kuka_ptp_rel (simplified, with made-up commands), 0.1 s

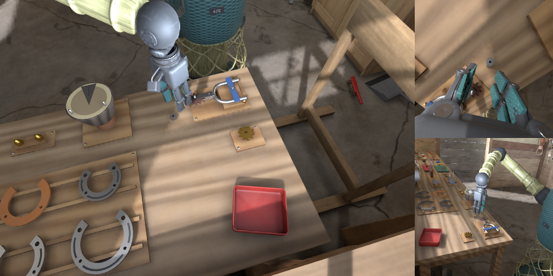R joints 136 48 52 116 -64 -77 -71, 640 -217 937, 1 0 -100, -80 -60 -1, 42. Torso joints 460. Base. Camera 1059 -192 1452, -46 6 -88, 20 98 -4

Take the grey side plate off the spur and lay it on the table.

PTP_REL {A1 0.77, A2 -2.25, A3 -0.48, A4 0.63, A5 1.14, A6 1.73, A7 10.65}
